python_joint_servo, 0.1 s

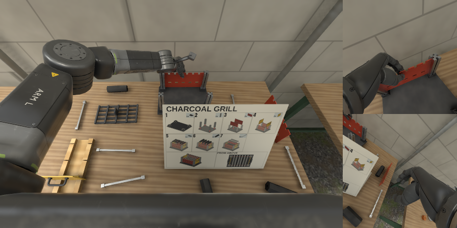R joints 130 126 -101 129 80 -85 7, 242 -499 1102, 0 0 -100, 100 -9 0, 40, tips 15 19 125, 24 74 125, 6 74 125, -10 40 66, -22 39 59. L joints 84 5 -116 58 56 -30 90, 632 -57 913, 5 -35 -94, -100 0 -6, 0, tips 16 -40 124, 23 -53 125, 8 -52 125, -10 -43 56, -22 -42 51. Torso joints 379. Base. Head 0 58. Camera 61 -3 1457, 53 0 -85, 0 -100 0
right.servo_j([2.266, 2.207, -1.763, 2.252, 1.397, -1.476, 0.127])
right.gripper.move(0.040)
right.move_thumb(0.015, 0.019, 0.125)
right.move_index(0.024, 0.074, 0.125)
right.move_middle(0.006, 0.074, 0.125)
right.move_ring(-0.010, 0.040, 0.066)
right.move_little(-0.022, 0.039, 0.059)
left.servo_j([1.458, 0.086, -2.026, 1.016, 0.976, -0.527, 1.576])
left.gripper.move(0.000)
left.move_thumb(0.016, -0.040, 0.124)
left.move_index(0.023, -0.053, 0.125)
left.move_middle(0.008, -0.052, 0.125)
left.move_ring(-0.010, -0.043, 0.056)
left.move_little(-0.022, -0.042, 0.051)
torso.move(0.379)
base.move(0.000, 0.000, 0.000)
head.move(0.001, 1.013)

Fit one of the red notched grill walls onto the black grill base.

right.servo_j([2.266, 2.190, -1.780, 2.233, 1.411, -1.459, 0.098])
right.gripper.move(0.031)
right.move_thumb(0.016, 0.028, 0.123)
right.move_index(0.024, 0.070, 0.124)
right.move_middle(0.006, 0.071, 0.124)
right.move_ring(-0.010, 0.040, 0.065)
right.move_little(-0.021, 0.040, 0.058)
left.servo_j([1.461, 0.088, -2.025, 1.021, 0.977, -0.530, 1.576])
left.move_thumb(0.015, -0.040, 0.124)
left.move_index(0.023, -0.053, 0.126)
left.move_middle(0.007, -0.052, 0.125)
left.move_ring(-0.011, -0.043, 0.055)
left.move_little(-0.021, -0.042, 0.051)
